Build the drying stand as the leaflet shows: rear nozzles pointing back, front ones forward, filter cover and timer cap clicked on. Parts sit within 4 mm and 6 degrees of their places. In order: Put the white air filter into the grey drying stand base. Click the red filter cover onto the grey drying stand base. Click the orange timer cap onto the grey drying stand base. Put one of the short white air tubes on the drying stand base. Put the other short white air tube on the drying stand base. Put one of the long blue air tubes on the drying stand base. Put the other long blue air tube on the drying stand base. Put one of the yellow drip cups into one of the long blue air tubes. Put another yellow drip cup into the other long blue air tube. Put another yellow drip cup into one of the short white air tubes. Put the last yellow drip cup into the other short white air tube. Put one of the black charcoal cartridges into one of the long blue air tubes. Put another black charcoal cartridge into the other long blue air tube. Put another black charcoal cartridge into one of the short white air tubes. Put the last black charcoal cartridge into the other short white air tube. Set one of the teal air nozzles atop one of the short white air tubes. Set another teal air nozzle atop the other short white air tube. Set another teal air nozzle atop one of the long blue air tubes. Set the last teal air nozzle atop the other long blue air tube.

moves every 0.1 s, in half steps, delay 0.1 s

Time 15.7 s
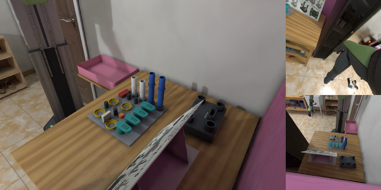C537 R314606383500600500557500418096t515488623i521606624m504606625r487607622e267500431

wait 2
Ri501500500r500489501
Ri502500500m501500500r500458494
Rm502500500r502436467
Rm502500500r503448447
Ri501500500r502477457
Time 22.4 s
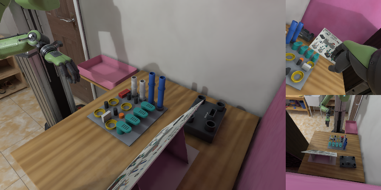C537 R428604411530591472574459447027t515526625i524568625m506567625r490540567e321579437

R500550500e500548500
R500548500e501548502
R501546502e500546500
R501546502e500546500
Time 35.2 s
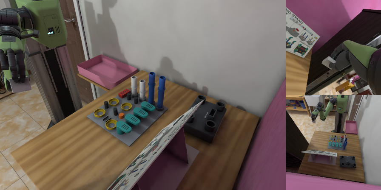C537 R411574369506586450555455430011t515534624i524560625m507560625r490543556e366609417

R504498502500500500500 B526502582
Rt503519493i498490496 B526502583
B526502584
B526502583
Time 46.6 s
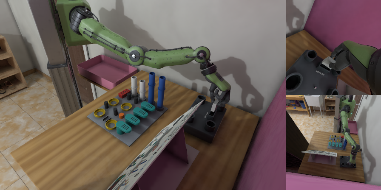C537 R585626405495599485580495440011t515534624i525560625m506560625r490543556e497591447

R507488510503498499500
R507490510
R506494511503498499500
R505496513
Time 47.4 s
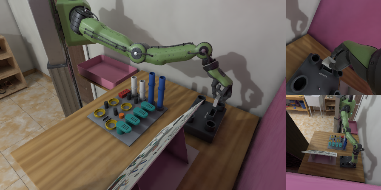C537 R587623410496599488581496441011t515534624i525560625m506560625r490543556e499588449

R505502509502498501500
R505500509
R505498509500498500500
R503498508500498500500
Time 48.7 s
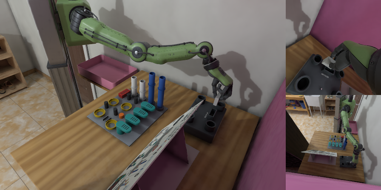C537 R587623410496599489581497442011t515534624i525560625m506560625r490543556e499587449

R498498495 B500500472
hold
R504500508
hold
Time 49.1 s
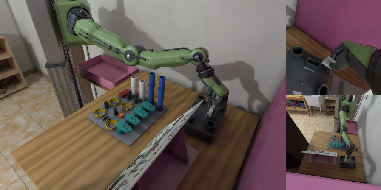C537 R577623394495599490576497435011t515534624i525560625m506560625r490543556e493587440

R499500502
hold
hold
hold
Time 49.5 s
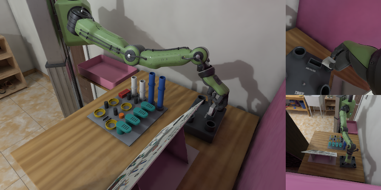C537 R578623395495599490576497436011t515534624i525560625m506560625r490543556e493587441

R501498503
R503498505500498500500
R505498510500496500500
R506498513
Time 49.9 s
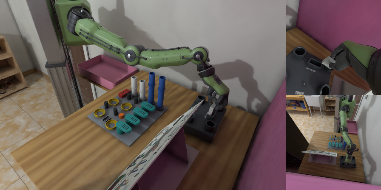C537 R578623396495599490577497436011t515534624i525560625m506560625r490543556e493587441

R506498513498496499500
R506498513498494499500
R506498515
R506498515500496500500
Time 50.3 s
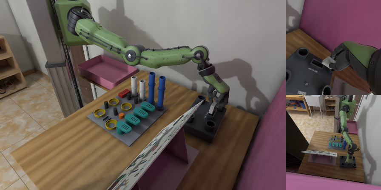C537 R580623398496599488579496439011t515534624i525560625m506560625r490543556e493588442

R506502515497494501500
R506504513
R506506513498496499500
R507506511498496499500
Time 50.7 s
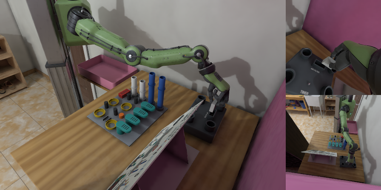C537 R581623401496599487581496441011t515534624i525560625m506560625r490543556e494589443

R507506511498496499500
R505508510
R506510508499498497500
R504512506
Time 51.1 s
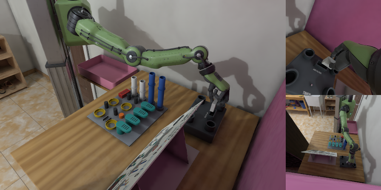C537 R582624403497599486582495443011t515534624i525560625m506560625r490543556e494590444

R503512503
R503512503
R501510503t503519493i497491497
R501508503
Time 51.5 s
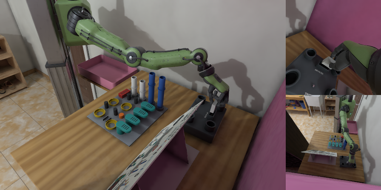C537 R583627404498599486583494444011t515534624i525560625m506560625r490543556e494591445

hold
hold
hold
R500504500498498499500
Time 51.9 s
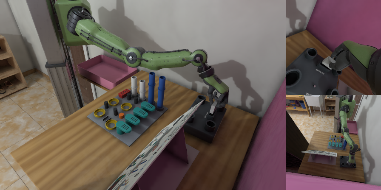C537 R583628404498599486583494444011t516534624i523560625m506560625r490543556e494592445

R502510501
R500514500
R500512500
R500512500
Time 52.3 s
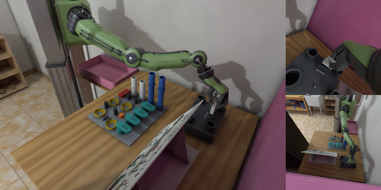C537 R583630404498599485583493445011t516534624i523560625m506560625r490543556e493592445

R500512500
hold
hold
hold
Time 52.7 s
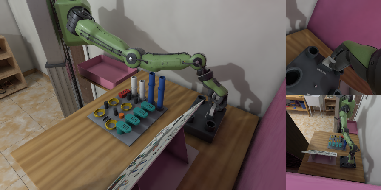C537 R583632404498599485583493445011t516534624i523560625m506560625r490543556e493593445

R499508502
R499516502t501518494
R500524500
R500528500
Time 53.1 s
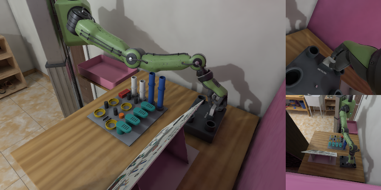C537 R583633404498599485583493445011t516534624i523560625m506560625r490543556e493593445

R500528500
R500522500499500502500
R501516498
R498512499
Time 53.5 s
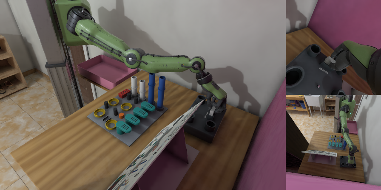C537 R583636404499599485583493445011t515534624i523560625m506560625r490543556e493594446

hold
hold
R501510498t502523491i499489496m499489496
R499514497t504535483i498483493m499483492r500500501
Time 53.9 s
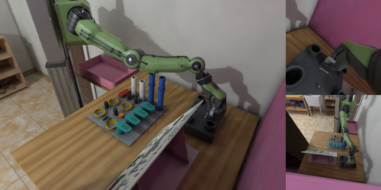C537 R583637404499599485583493445011t515534624i523560625m506560625r490543556e493594446

R498516499t505539479i497480491m499481490
R498518499t505539479
R500518500i495481492m499480490
R500518500t505539479r500500499
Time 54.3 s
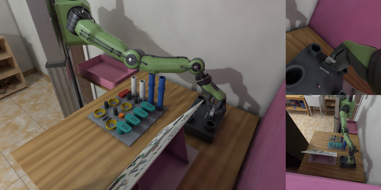C537 R583638404499599485583492445009t515535624i526559625m507560625r490543556e493595446

hold
Ri497481492m504482491
hold
hold
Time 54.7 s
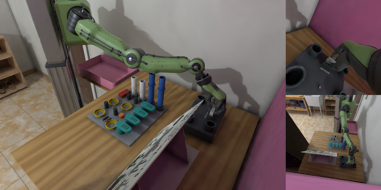C537 R584638404500599485584492446009t513534624i523559625m503559625r490543556e493594446

R498514499m495481490
R498512499
R500508500
R500504500
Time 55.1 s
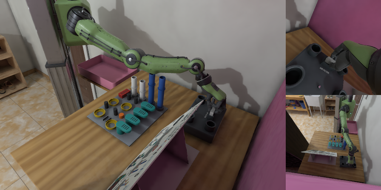C537 R584638404500599485583492445009t515534624i524559625m509559625r490543556e493594446

R500502500
R500500500499498502500t504531485i497486494m497485492
Rt501511497i499495499m499495498
Rt500499500i500501500m500501500
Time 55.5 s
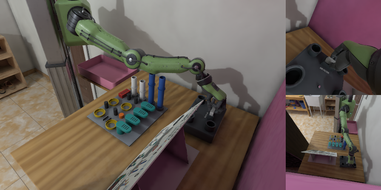C537 R584638404499599485584493446010t515534624i524559625m508559625r490543556e493594446

R500500500t500498500i501502500m501502500
Rt500497500i500503500m501503500
Rt500497500i500504500m500504500
Rt500492499i500508500m499507499r500498504
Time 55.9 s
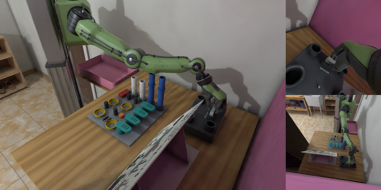C537 R584638404498599485584493446015t515531625i524561625m509561626r490543556e493594446

Rt500494500i500505500m498506500r500497506
Rt500497500r500498508
Rm498501500
R500498500m499500500r500500504
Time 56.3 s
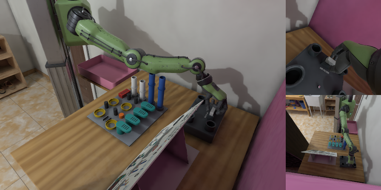C537 R584638404498599485584493446028t515525624i524568625m507568625r490540561e493594446

R500488500
R500478500500502500500r500500502
R500468500
R500464500
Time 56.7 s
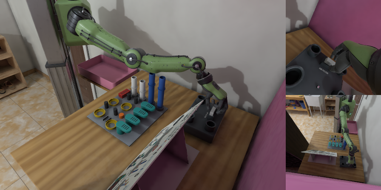C537 R584636404498599485584493446027t515525625i524568625m506568625r490540565e493594446

R500468500
R499478502
hold
hold
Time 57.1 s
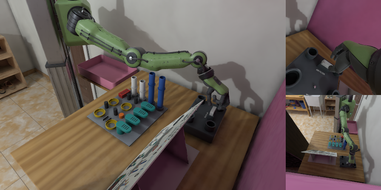C537 R584629404499599485583493445027t515525625i524568625m506568625r490540566e494592445

R500500500
hold
Rt500505500i500497500m500496500
Rt500506500i500496500m500495500
Ri500496500m500495500
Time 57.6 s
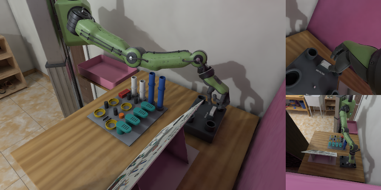C537 R584629404498599485583493445024t515528625i524566625m506566625r490540566e494592445

Rt500505500i500496500m500495500
Rt500505500i500496500m500495500
Rt500505500i500496500m500495500
Rt500505500i500495500m500494500
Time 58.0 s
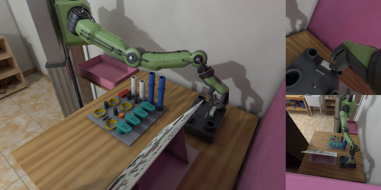C537 R584629404498599485583493445012t515534625i524561625m506560625r490540566e494592445

Rt500505500i500495500m500495500
Rt500505500i500495500m500494500
Rt500505500i500495500m500495500
Rt500504500i500495500
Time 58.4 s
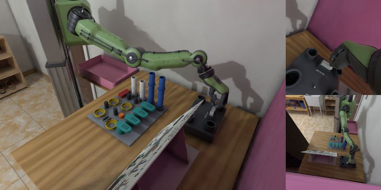C537 R584629404498599485583493445000t515540625i524555625m506553626r490540566e494592445

Rt500504499i499498500m500498499
Rt501515494i498494497m499493496r500500498
Rt503527488i497489495m498487493r500500497
Rt502519492i498492496m499490495r500500497
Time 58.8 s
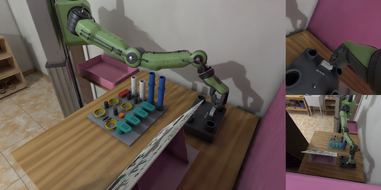C537 R584629404498599485583493445000t515544624i523552625m506551625r490540565e494592445

R500500500t501508497i499497499m500495498r500500497
R500506500t500501500i499499500m501498500r500500497
R500512500t500501499i500499500m500499499r500500497
R500518500i500499500r500501498
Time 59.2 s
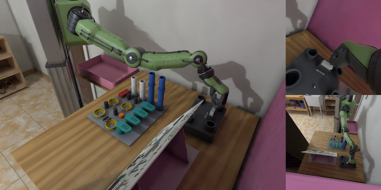C537 R584629404498599485583493445000t515544624i523553625m506551626r490540562e494592445

R502520501
R502518501
R500516500m499498500
R500514500500500500500
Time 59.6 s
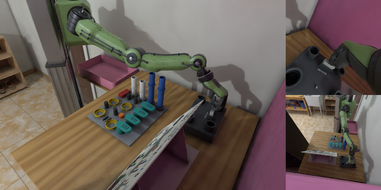C537 R584633404499599485584493445000t515543624i524553626m506551625r490541560e493593445

R500520500t502514494i498493497m499493496r500500501
R501524498t503526487i497487494m499487492r500501500
R501524498t505530484i496484493m499485491r500501498
Rt503523488i497487494m499488493
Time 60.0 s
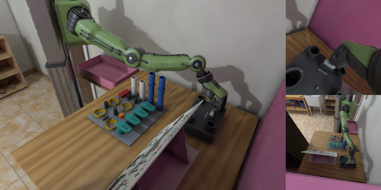C537 R584634404500599485583492446000t516547622i524552625m507549625r490542560e494593446

Rt501517492i497490495m497491495
Rt500512496i497493497m499494497
Rt500505499i497496499m501497499r500500501
R497516501t501503499r500499502
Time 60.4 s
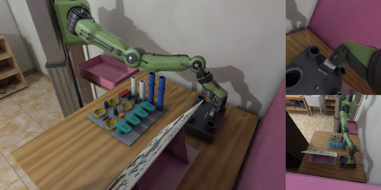C537 R584635404500599485583492445000t515550622i525553625m505548624r490542558e494593446

R499502502t500504498i498493497
R500484500t499500500i499494498m500499499r500499502
R500466500r500500502
R496454499500502500500r500500502
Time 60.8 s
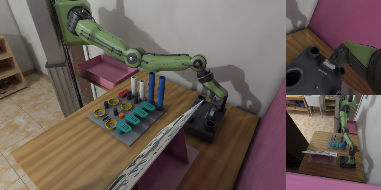C537 R584633404498599485584493445000t517548623i525555626m506548624r490541560e494593446

R490460499501506498500t498491502i500505500m501510502r500500502
R487470496499510496500t498469503i500524501m501525503r500499503
R484480492500512494500t498455502i501531501m501542502r500499504
R482484492498514493500t499460500i500532499m499534500
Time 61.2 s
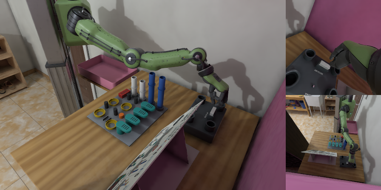C537 R582626403500599485581491442019t515532626i525568627m507563626r490540563e493593444

R475486492499514491500i498519498m499522498
R473488493499514491500
R471490492497516491500i499502499
R469494492497516491500m500501500
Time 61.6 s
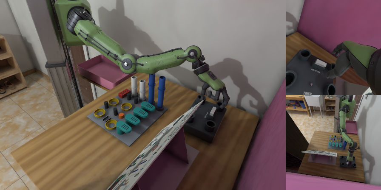C537 R578623402505599484573486434077t515501624i524593626m506593625r490540566e488598440

R466498495495514490500
R464500494495514490500
R461504496493512489500
R460506495493512489500
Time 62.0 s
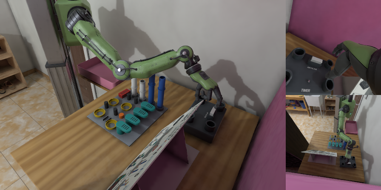C537 R571622400510597480565478427077t515500624i524592625m506593625r490540566e481605435

R459510497493510489500
R459512497495510490500
R460516499494508492500
R460516499494506492500
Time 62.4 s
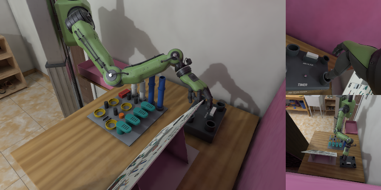C537 R562624399517595474557470424077t515500624i524592625m506593625r490540566e470609428

R465516499496506494500
R471512499497504495500
R481508500497502497500
R489506503
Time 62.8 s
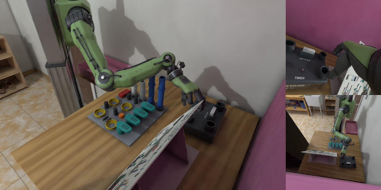C537 R556627398520593470553464423077t515500624i524592625m506593625r490540566e462611423

R495504503
hold
R500500500
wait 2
R500494500
R500486500e500488500
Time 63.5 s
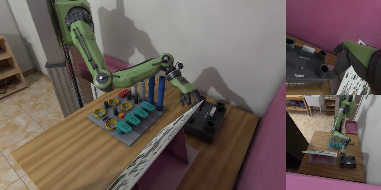C537 R555628399520593470553464423077t515500624i524592625m506593625r490540566e460611421

R500476500e498476499
R499468502e498466499
R497462501e498462499
R500454500e500456500
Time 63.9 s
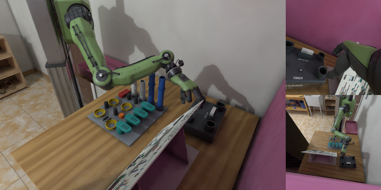C537 R555623399520593470553464423077t515500624i524592625m506593625r490540566e460607421

R500446500e503452499
R500442500e503450499
R498444499e501450498
R498448499e501452498
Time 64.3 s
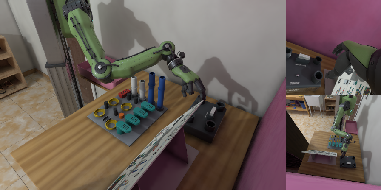C537 R555614399520593470553464423077t515500624i524592625m506593625r490540566e460597421

R498452499e500454500
R500452500e500454500
R500452500e500454500
R500452500e500452500
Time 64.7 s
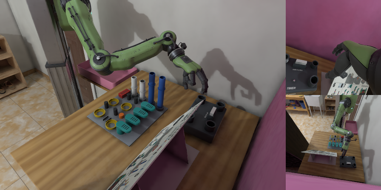C537 R555602399520593470553464423077t515500624i524592625m506593625r490540566e460587421

R498452499e500454500
R498452499e500454500
R497452501e500454500
R499452502e500454500
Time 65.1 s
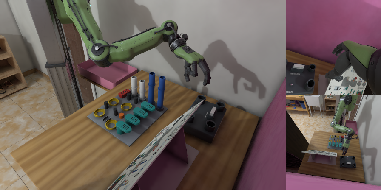C537 R555592399520593470553464423077t515500624i524592625m506593625r490540566e460577421

R500452500e500452500
R500452500e500452500
R500450500e500452500
R500452500e500454500
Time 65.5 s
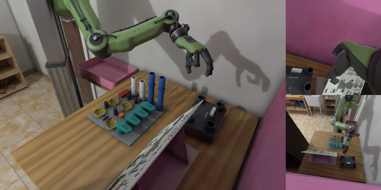C537 R555582399520593470553464423077t515500624i524592625m506593625r490540566e460567421

R498452499e500452500
R498454499e498454499
R498450499e500452500
R500450500e500452500
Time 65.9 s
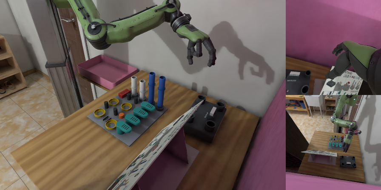C537 R555573399520593470553464423077t515500624i524592625m506593625r490540566e460557421

R499450502e500454500
R499454502e500454500
R500460500e498456499
R500470500e496462499
